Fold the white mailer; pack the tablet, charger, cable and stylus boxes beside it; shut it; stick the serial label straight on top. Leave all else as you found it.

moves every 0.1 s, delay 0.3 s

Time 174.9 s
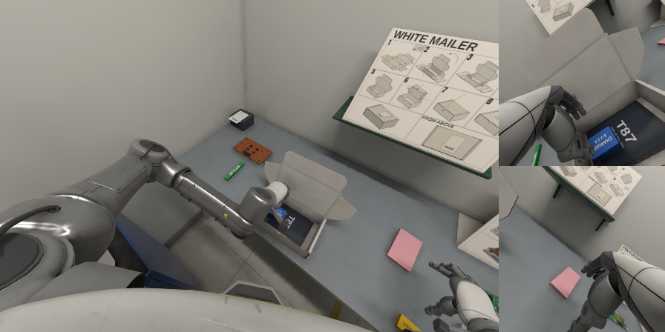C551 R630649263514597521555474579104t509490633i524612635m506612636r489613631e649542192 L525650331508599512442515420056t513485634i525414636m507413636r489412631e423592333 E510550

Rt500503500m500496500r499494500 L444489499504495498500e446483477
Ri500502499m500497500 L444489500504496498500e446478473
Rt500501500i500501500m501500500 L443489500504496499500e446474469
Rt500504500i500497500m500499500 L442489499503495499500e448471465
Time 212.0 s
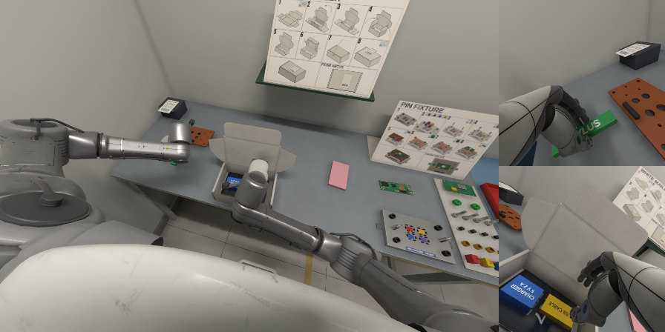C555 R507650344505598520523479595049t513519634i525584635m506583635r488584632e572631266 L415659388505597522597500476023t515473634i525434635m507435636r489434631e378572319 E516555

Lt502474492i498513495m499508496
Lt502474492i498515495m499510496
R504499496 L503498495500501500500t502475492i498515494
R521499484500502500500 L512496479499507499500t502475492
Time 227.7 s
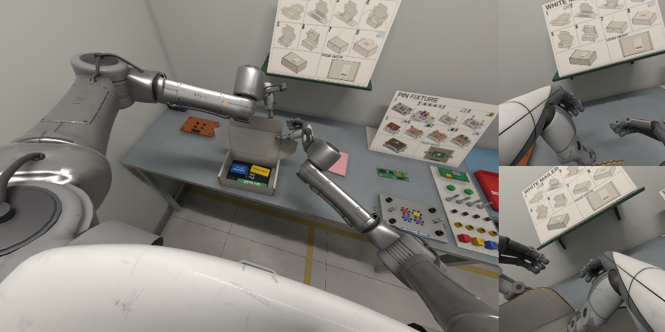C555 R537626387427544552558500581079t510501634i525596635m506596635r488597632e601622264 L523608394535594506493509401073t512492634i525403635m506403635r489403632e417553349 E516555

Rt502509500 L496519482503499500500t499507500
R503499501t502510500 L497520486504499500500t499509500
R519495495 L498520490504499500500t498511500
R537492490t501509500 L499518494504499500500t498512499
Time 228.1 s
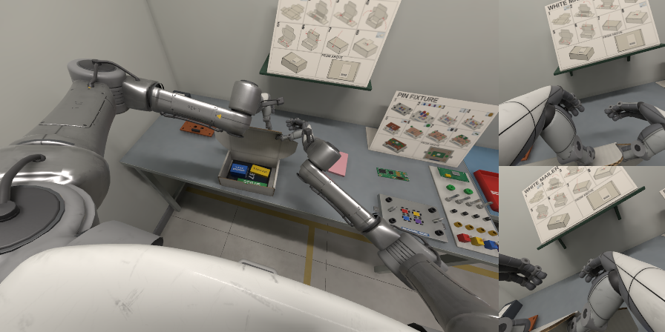C555 R537626387427544552558500581079t511501633i525596635m506596635r488597632e601622265 L521612385535593508494510401070t512489633i525403635m506403635r489403632e414556348 E516555

R546494488t501509501e535486484 L500519496504498500500t498512499
R545497489500500498500e534483485 L501522499505498499500t498510499
R534498492501499490500t500501500e528481493 L502521503506498499500t499504500
R523497496501498480500t499495500 L501519507506498500500t500500501
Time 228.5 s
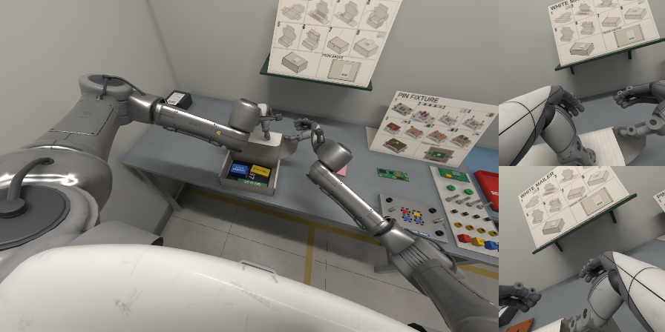C555 R548624384427544552558500581073t511507633i525596635m506596635r488597632e607620261 L520619382535593513496516401077t511496633i525403635m506403635r489403632e414563346 E516555

R516496499501498476500t499494500 L501517510505498500500t500498500
R514496499501498475500 L501513510504499499500t501496500e506510499
R513498499502498475500 L501507506503499499500t501495500
R510499499502498476500 L499502498t501495501
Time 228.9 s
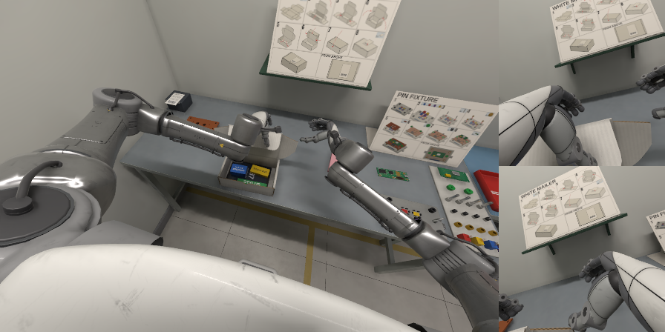C555 R561624382437557552556487582072t512508634i525596635m506596635r488597632e620612258 L521628384535591521499523403084t510503633i525403635m506403635r489403632e415571345 E516555

R504500501503497476500e505486513 L495498479498501500500t501495501
R497501504504496476500e500489515 L490492465495503501500
R490504506505495477500e493495516 L484477475498504503500t500497500
R483506508506494477500e488500517 L480462494503506504500
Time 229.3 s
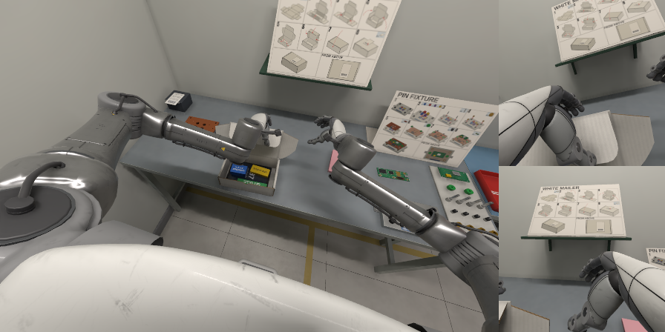C555 R567624382460575552544466583075t511505634i525596635m506596635r488597632e625604261 L521630384536591523500525403078t511497634i525403635m506403635r489403632e416574344 E516555

R480508509507493477500e486503518 L478457508506506504500t500499500
R480508509507493479500e486503517 L476457514507506504500t500501500
R488504505504496488500e491501510 L470466517507506504500
L462476519508505503500
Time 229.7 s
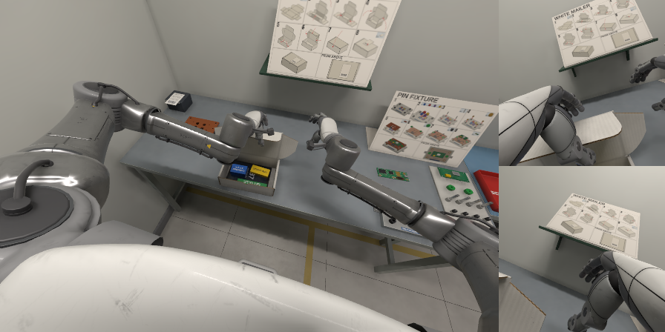C555 R564627385485581557522446582075t511505634i525596635m506596635r488597632e623602267 L513618377533592521492525403075t511494634i525403635m506403635r489403632e408566343 E516555

R500499498500500500500 L458486519508504502500e462483477
L455492520508504502500e466486476
L454495520508504502500e467488474
Re499502502 L454496521509503501500e470492473
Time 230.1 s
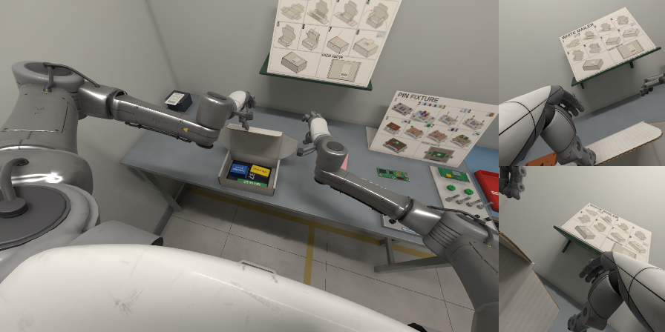C555 R560629388494580560509440580075t511505634i525596635m506596635r488597632e620603271 L496605386530590530482536409075t511494634i525403635m506403635r489403632e390551335 E516555

L456499521509503501500e475497475
L457503523509503501500e480502479
L462512526508503500500
L467522527508503499500
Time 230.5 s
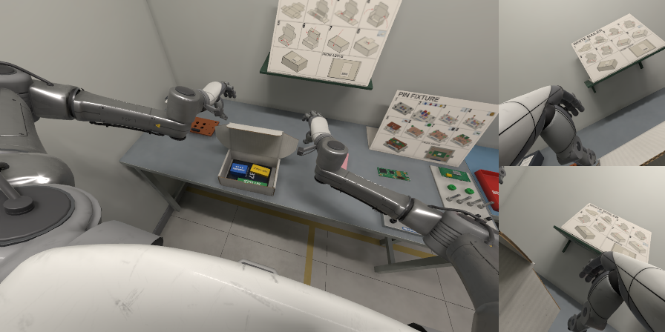C555 R560628388494580560509440580075t511505634i525596635m506596635r488597632e620602272 L479603395530587539477546414075t511494634i525403635m506403635r489403632e379546326 E516555

L473530526508503499500
L480536521506503499500
L493542509504501500500e508544498
L505544499502500500500e513539502
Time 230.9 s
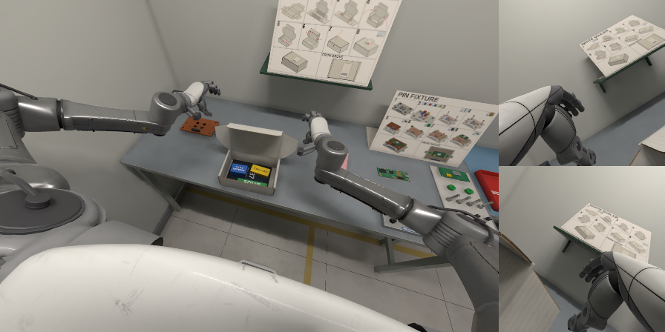C555 R560628388494580560509440580075t511505634i525596635m506596635r488597632e620602272 L461612409532581549472557423076t511494634i525403635m506403635r489403632e372555317 E516555

L509526497
R501500498 L505508497
hold
hold
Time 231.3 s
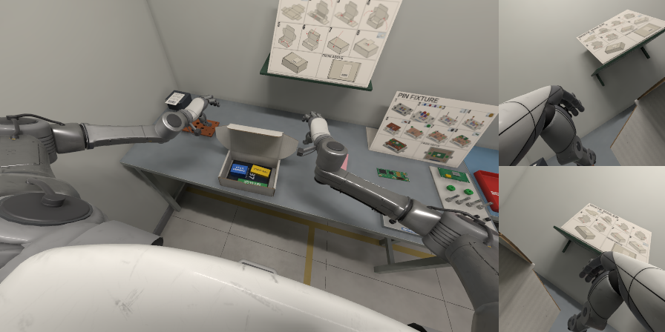C555 R560629388494580560509440580075t511505634i525596635m506596635r488597632e620603271 L461629412533580551471560425076t511495634i525403635m506403635r489403632e374569316 E516555

hold
hold
hold
hold
R502499498 L502498498
